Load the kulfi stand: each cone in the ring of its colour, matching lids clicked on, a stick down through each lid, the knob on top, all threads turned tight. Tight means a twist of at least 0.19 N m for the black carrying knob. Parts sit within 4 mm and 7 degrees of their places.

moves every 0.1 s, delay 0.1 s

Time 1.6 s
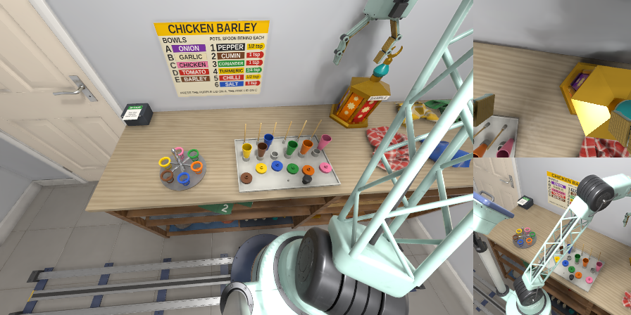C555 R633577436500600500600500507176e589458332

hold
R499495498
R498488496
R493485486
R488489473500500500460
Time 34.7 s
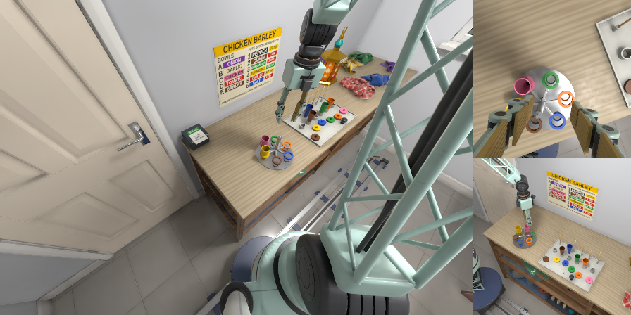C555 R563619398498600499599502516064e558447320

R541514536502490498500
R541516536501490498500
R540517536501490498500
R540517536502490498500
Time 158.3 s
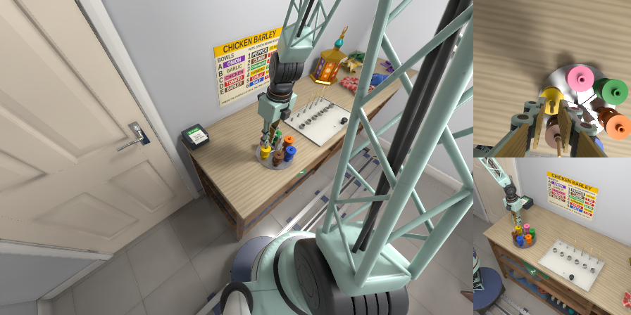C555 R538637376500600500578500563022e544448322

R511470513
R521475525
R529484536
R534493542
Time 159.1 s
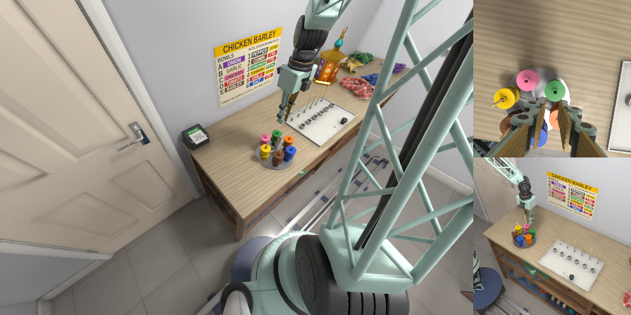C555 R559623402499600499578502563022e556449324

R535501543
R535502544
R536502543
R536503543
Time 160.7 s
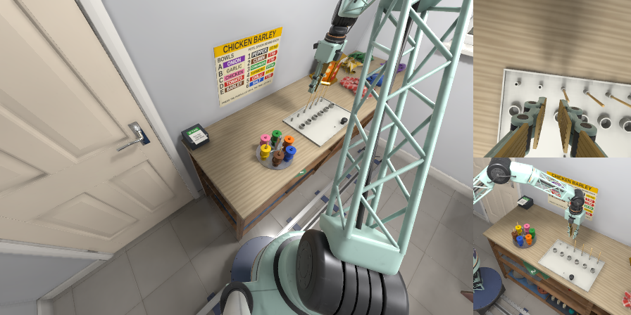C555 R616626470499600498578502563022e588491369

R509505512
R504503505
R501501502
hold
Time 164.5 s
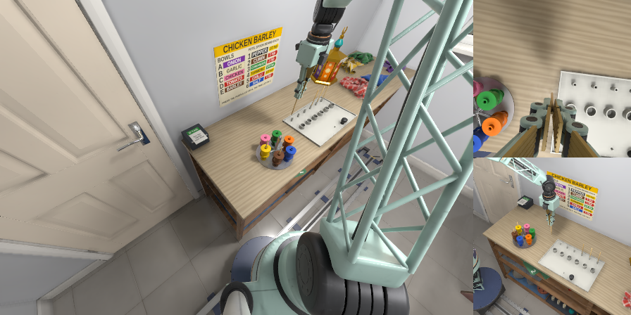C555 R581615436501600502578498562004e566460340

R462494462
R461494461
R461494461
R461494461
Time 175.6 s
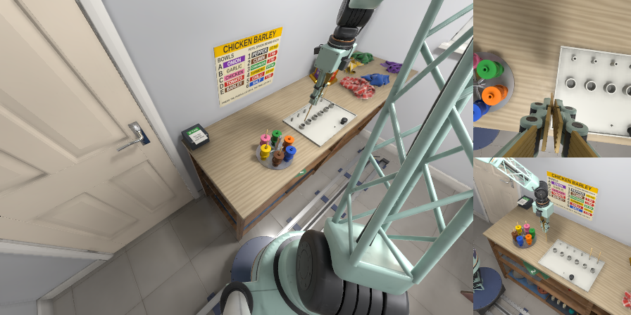C555 R597613420501600502578498562004e574454330

R472494452
R473495451
R473495452
R473496453
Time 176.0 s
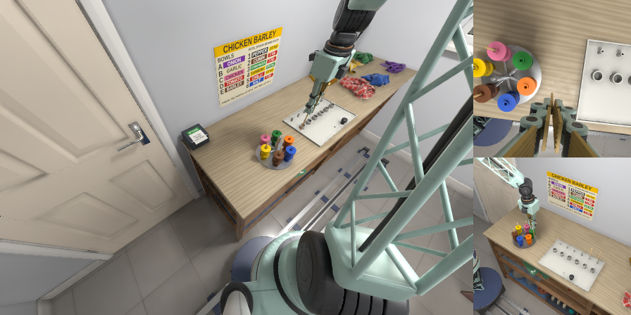C555 R585611399501600502578498562004e567445314

R474496455
R478498461
R483499469
R489501480
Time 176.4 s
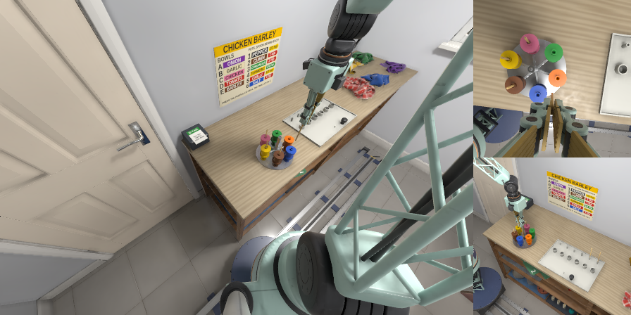C555 R575609380501600502578498562004e561438299

R493502488
R496502495
hold
hold
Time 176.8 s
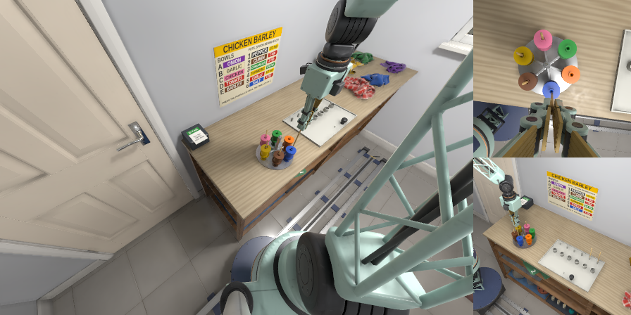C555 R571610373500600501578499563004e560437295

hold
hold
R500505501
R499510501
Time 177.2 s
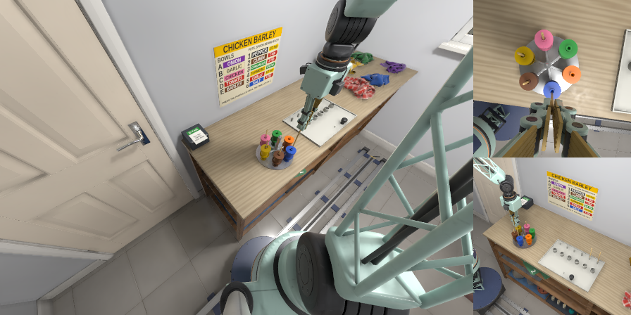C555 R571610373500600500578500563004e560437296

R499513501
R500512500
R500513500
R500515500
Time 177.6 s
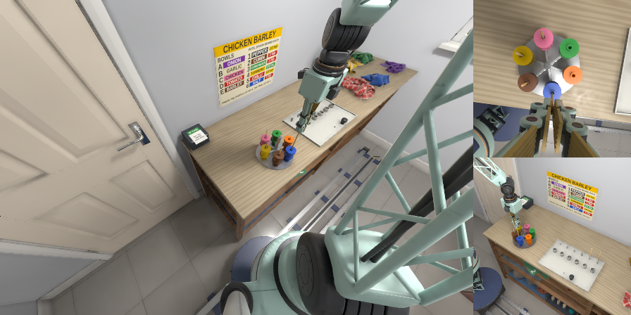C555 R571615374500600500578500563004e560439300

R500520501
R500525500
R500529500
R500529500
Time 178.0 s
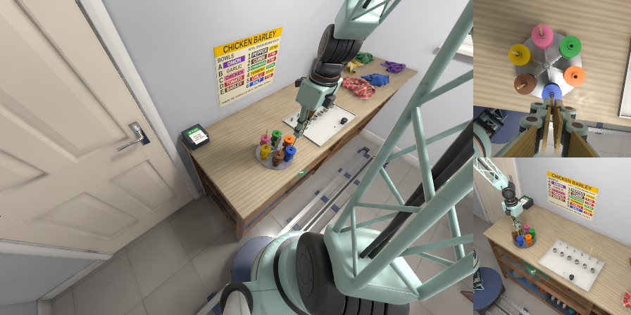C555 R571623374500600499578501563004e561442308

R500529500
R500526499
R500519500
R500512500
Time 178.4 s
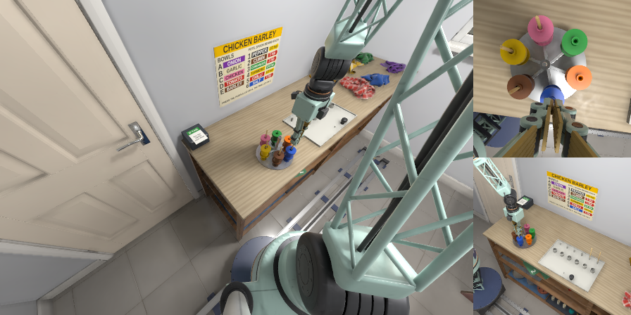C555 R571634374500600499578501563004e563447319

R500506500
hold
hold
R500500500500500500516
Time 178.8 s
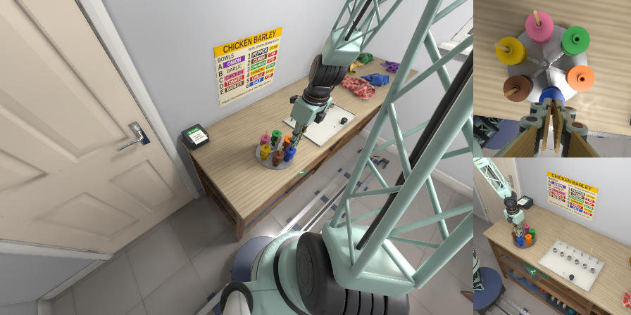C555 R571639374500600500578500563004e563449322

hold
hold
hold
hold
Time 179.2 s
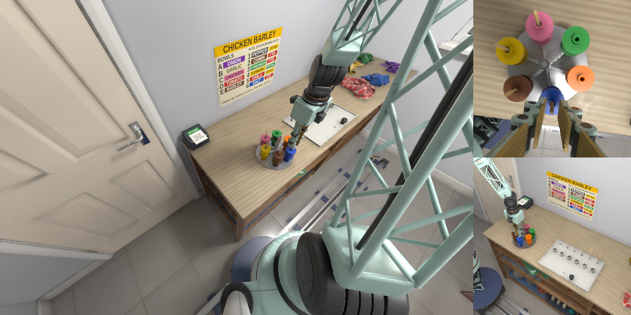C555 R571639374500600500578500563022e563449322

hold
hold
hold
hold
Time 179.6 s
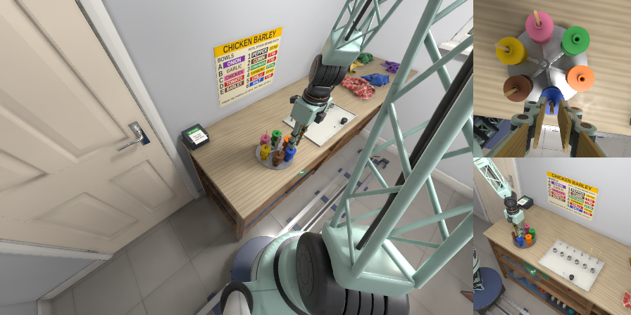C555 R571639374500600500578500563022e563449322

R500491500
R501481501
R505472507
R510470517
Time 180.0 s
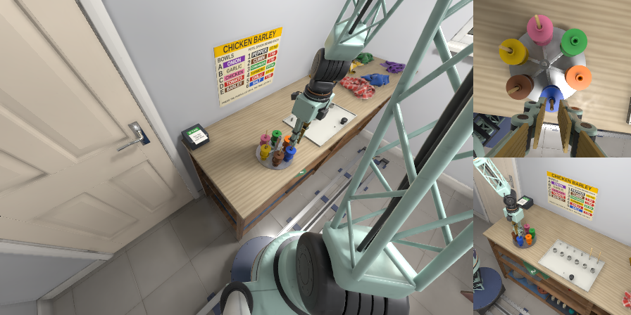C555 R571634374500600500578500563022e563447319

R518476530
R525484542
R530493549
R530496549
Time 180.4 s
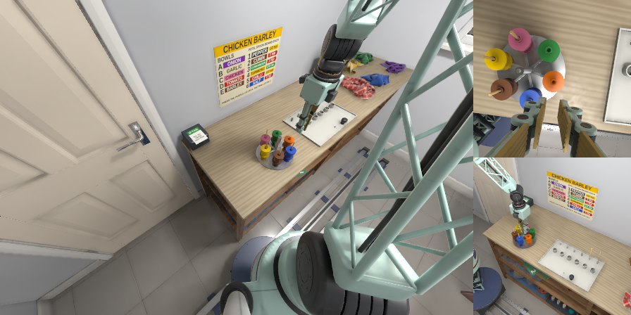C555 R579624388499600500578501562022e565446316

R530498548
R530499549
R531500549
R531500549
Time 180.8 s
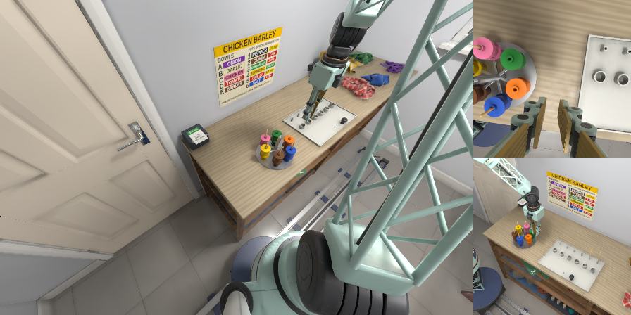C555 R592623409499600498578502563022e572453328

R530501549
R530502549
R530503549
R530503549
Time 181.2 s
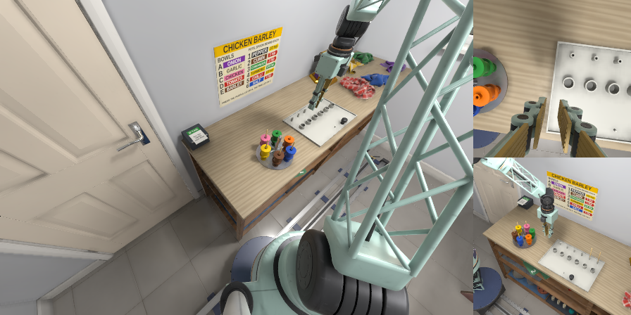C555 R603623427499600498578502563022e580463341

R530503549
R531504549
R531504549
R530504549
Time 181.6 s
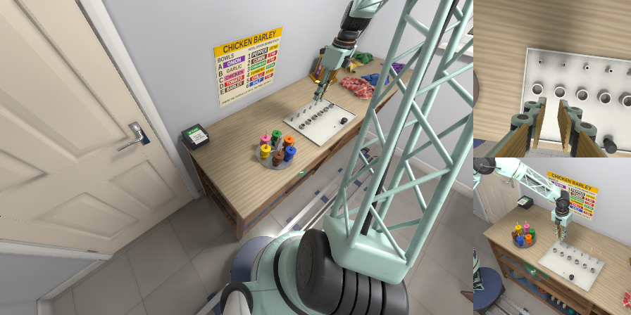C555 R616624447499600498578502563022e587475354

R529504549
R530504549
R530505549
R530505549
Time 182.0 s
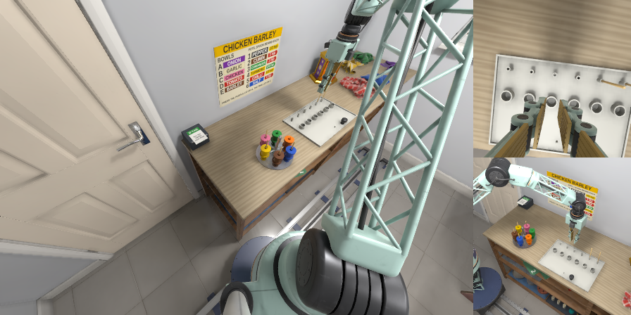C555 R630625470499600498578502563022e594492367

R529506548
R527506545
R523507538
R519507532
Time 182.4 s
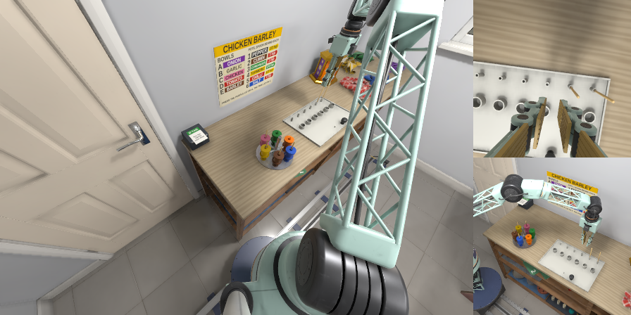C555 R641626489499600498578502562022e602515381

R514506523
R509506515
R505503508
hold
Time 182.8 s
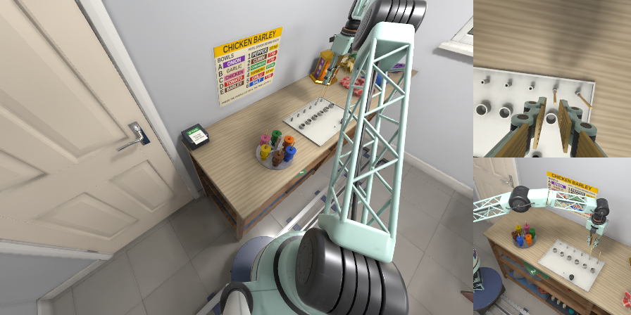C555 R646628498499600499578501563022e606532388

hold
R500500500
R500502500
R500508500
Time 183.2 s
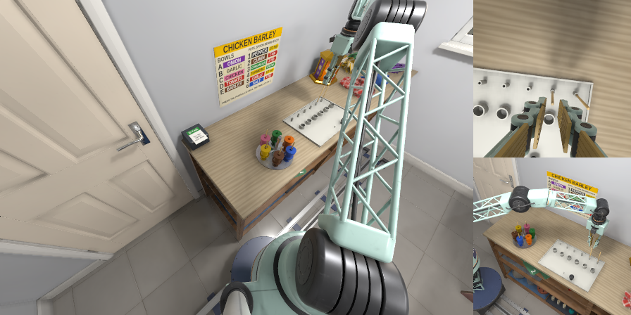C555 R647628498500600500578500563022e606533388

R501515500
R501523501
R501525501
R500521500
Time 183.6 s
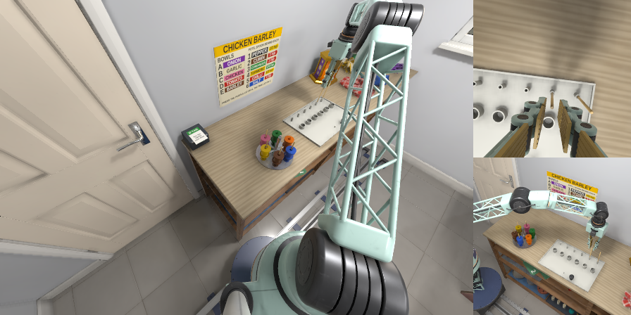C555 R647636498500600500578500563022e606534389

R500513499
R500506500
hold
hold
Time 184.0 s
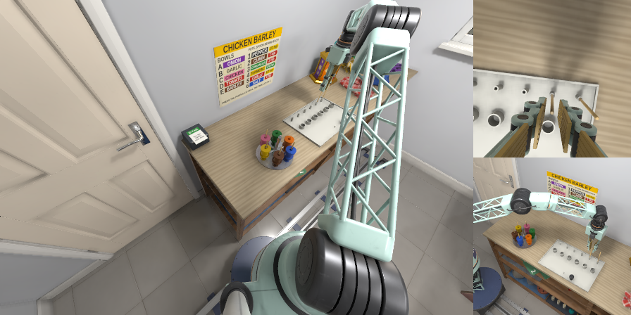C555 R647641498500600500578500563022e606536389

R500499500500500500478
hold
hold
hold
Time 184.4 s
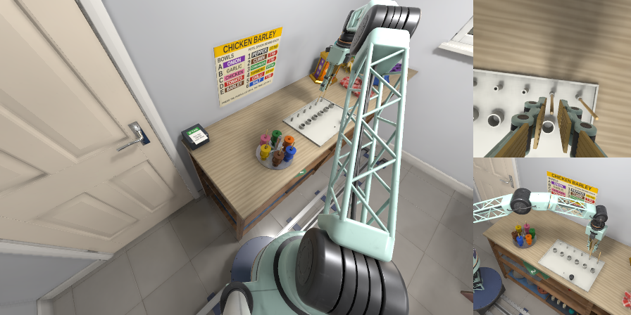C555 R647641498500600500578500563017e606536389

hold
hold
hold
hold
R500491500
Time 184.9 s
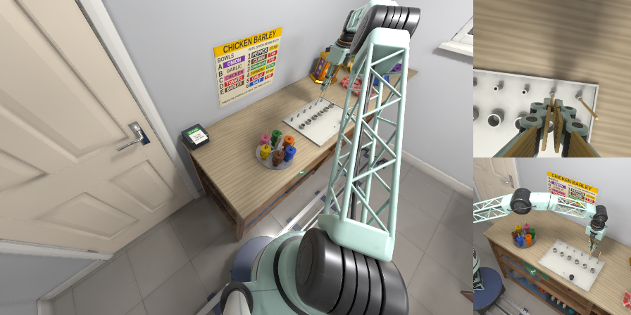C555 R647641498500600500578500563004e606536389

R500481499
R498468497
R494463494
R484467484
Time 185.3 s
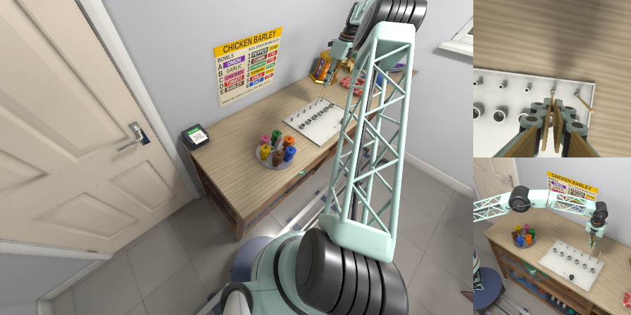C555 R646631497500600500578500563004e606532388

R476479474
R470485468
R465486464
R462487461
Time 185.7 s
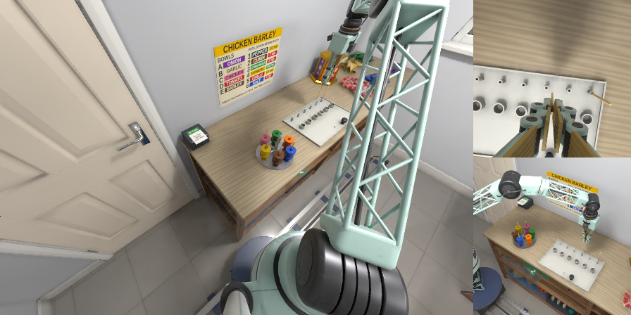C555 R636622486501600501578499562004e599510379

R461489459
R462490459
R461491459
R461492460
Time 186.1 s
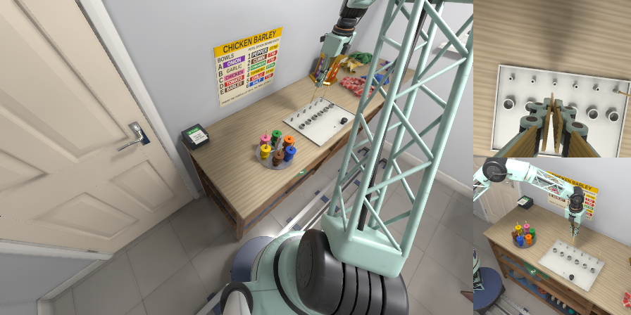C555 R619618469501600502578498562004e589487365

R461492460
R461493460
R462493459
R461494459
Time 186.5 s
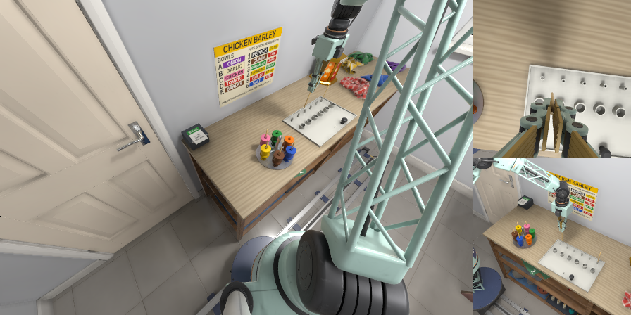C555 R603615451501600502578498562004e579472352

R461494460
R461494460
R461494460
R461494460
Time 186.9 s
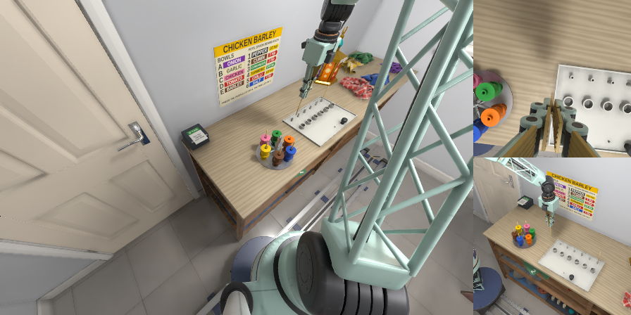C555 R586612433501600502578498562004e570460339

R461494460
R462495461
R463496461
R466497465
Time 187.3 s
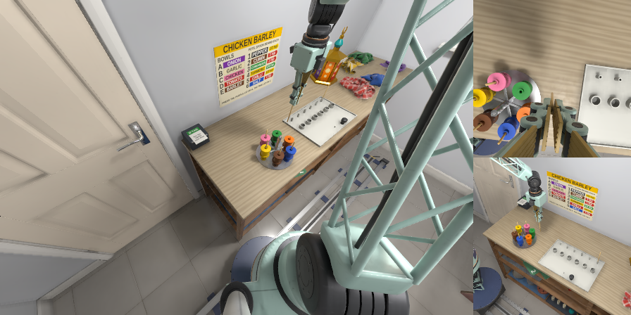C555 R571610418501600502578498562004e561450326

R471498471
R478500479
R486502486
R492502493
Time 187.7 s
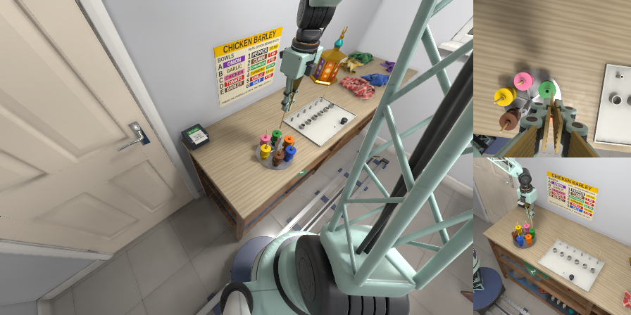C555 R558610403501600501578499563004e555445316

hold
R499500501
hold
hold
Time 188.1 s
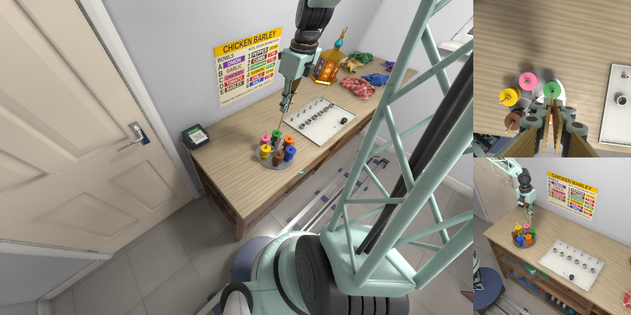C555 R557610402500600500578500563004e555445316

hold
R499505500
R499510501
R499513501
R500512500
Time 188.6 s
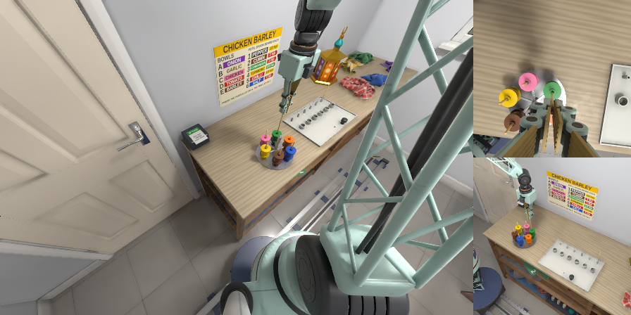C555 R557612402500600500578500563004e555446317

R500513500
R500515500
R500519500
R500524500
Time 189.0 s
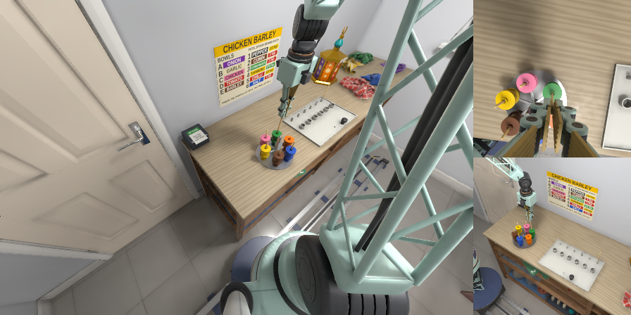C555 R557618402500600500578500563004e555448322

R500529500
R500530500
R500529500
R500526500
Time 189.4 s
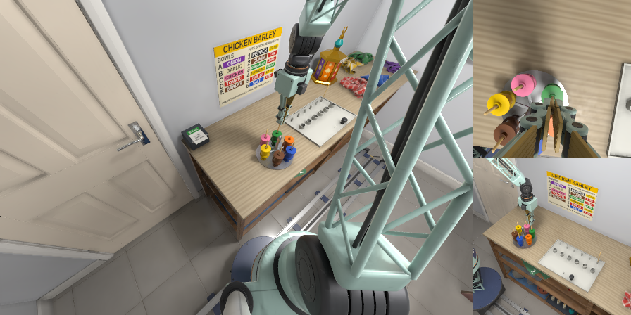C555 R557630402500600499578501563004e555453330

R500519500
R500512500
R500505500
R500502500
